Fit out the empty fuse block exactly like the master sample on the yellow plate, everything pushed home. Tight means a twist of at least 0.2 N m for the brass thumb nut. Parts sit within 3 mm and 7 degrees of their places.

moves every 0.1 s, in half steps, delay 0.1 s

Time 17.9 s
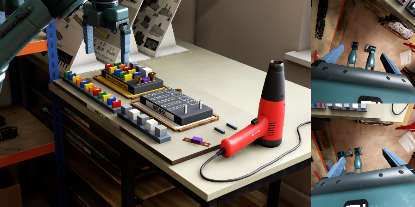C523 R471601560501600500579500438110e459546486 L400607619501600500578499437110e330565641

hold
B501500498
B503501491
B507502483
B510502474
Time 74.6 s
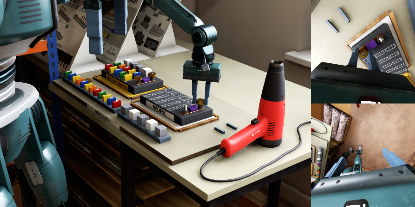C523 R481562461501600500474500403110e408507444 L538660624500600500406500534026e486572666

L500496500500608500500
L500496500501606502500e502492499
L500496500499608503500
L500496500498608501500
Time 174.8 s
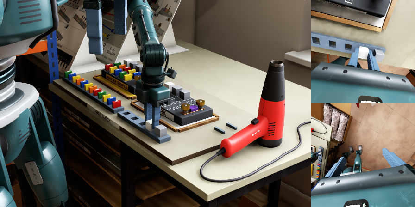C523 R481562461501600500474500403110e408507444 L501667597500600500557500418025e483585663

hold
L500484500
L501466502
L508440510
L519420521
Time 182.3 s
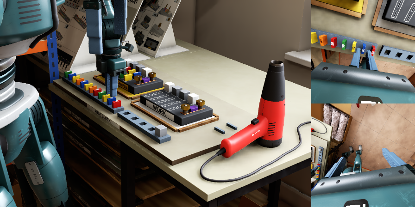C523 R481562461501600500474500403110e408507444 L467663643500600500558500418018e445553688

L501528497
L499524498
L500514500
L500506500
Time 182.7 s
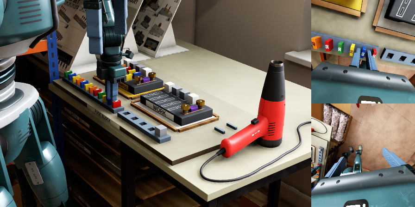C523 R481562461501600500474500403110e408507444 L468668643500600500558500418018e448557688

hold
hold
L500500500500500500482
hold
hold
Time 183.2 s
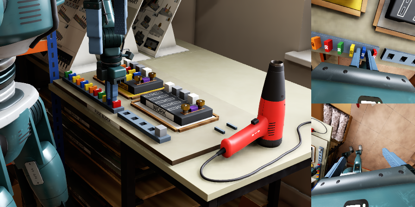C523 R481562461501600500474500403110e408507444 L468668643500600500558500418011e449557688

hold
hold
hold
L502484499
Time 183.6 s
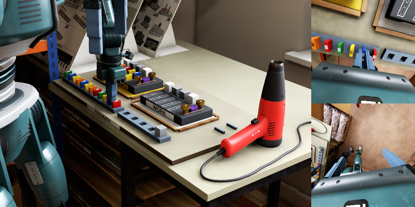C523 R481562461501600500474500403110e408507444 L468668643500600500558500418008e449557688

L504466499
L516442498
L536428493e461478504
L566446483
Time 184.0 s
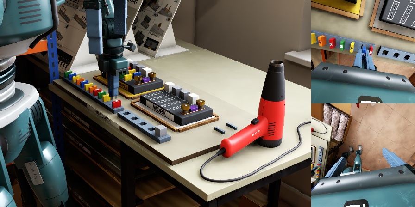C523 R481562461501600500474500403110e408507444 L472656642500600500558500418008e442551689

L592476477
L606494474
L608500473
L610500473
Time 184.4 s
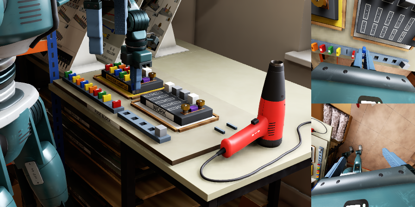C523 R481562461501600500474500403110e408507444 L493653637499600500558500418008e454560686

L608500473
L606500474501500497500
L599502474
L582510479
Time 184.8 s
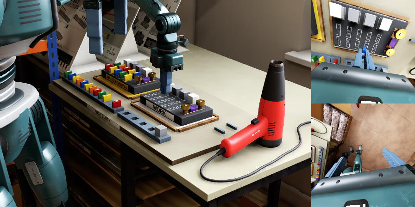C523 R481562461501600500474500403110e408507444 L517653631500600500558500419008e469568679

L557520487
L529524493
L510524498
hold
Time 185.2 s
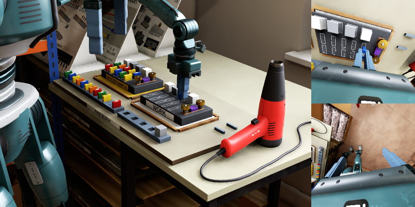C523 R481562461501600500474500403110e408507444 L525658629500600500558500419008e475572675

L498504501
hold
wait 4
L500502500
L501506497e509496495
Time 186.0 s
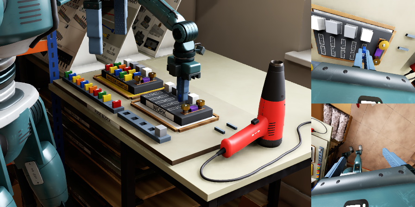C523 R481562461501600500474500403110e408507444 L525658629500600500558500419008e475572675

L501510497
L499510498
L498512501
L500512500
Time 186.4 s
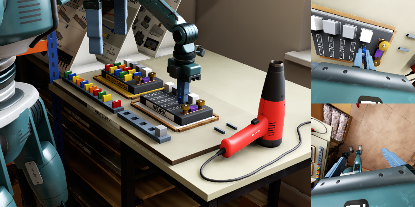C523 R481562461501600500474500403110e408507444 L525660629500600500558500419008e476572674

L500514500
L500516500
L500518500
L500520500
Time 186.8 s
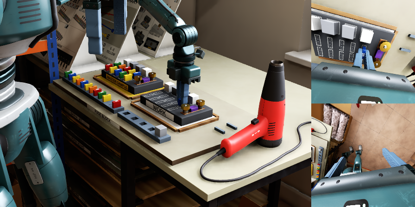C523 R481562461501600500474500403110e408506444 L524662629500600500558500419008e477573674

L500522500
hold
L500512500
L500508500
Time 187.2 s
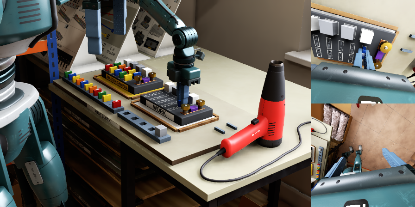C523 R481562461501600500474500403110e408507444 L524663629500600500558500419008e477573673

L500504500
L500500500
hold
hold
L500498500500500500510
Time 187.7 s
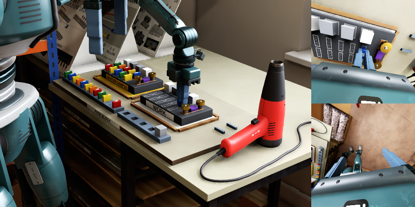C523 R481562461501600500474500403110e408507444 L524663629500600500558500419008e477573674

L500498500500500500507
hold
hold
L500492500
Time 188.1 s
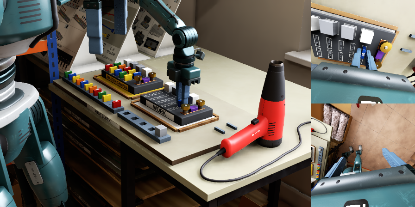C523 R481562461501600500474500403110e408507444 L524662629500600500558500419015e476573674

L500478500
L498454501
L491426504
L475412508501500502503
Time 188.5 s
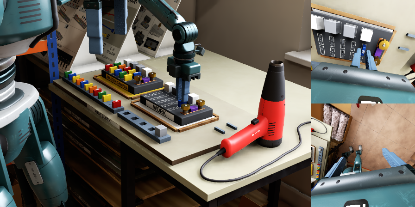C523 R481562461501600500474500403110e408507444 L524655629500600500558500419015e474569676

L451418517
L428436524
L409462531
L400482534
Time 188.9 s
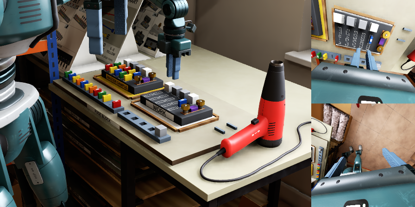C523 R481562461501600500474500403110e408507444 L511639633500600500558500418018e459561685

L397494533
L395500534e402460523
L393502535
L397510533498500501500
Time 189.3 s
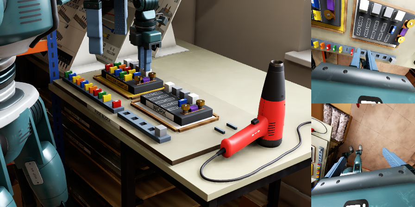C523 R481562461501600500474500403110e408506444 L491637640500600501558500418018e444554689

L399522533
L412542528
L431566522e486492497
L453578516
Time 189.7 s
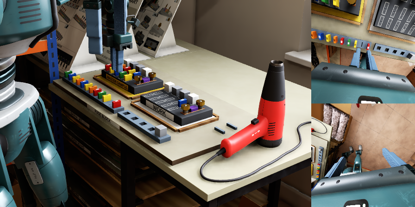C523 R481562461501600500474500403110e408507444 L468644647500600500558500418018e426544688

L476572509
L489554504
L496536501
L500520500
